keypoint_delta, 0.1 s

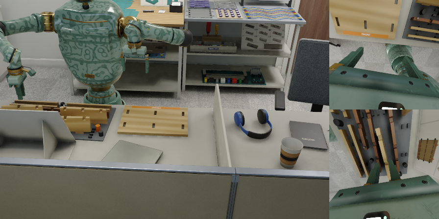R -683 850 1506, -1 100 1, 1 1 -100, 26. L -141 774 1649, 0 100 0, -98 0 18, 110. Base. Camera 1007, 1 52 85, 100 -1 0

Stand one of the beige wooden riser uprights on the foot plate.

R500513499 L500500500
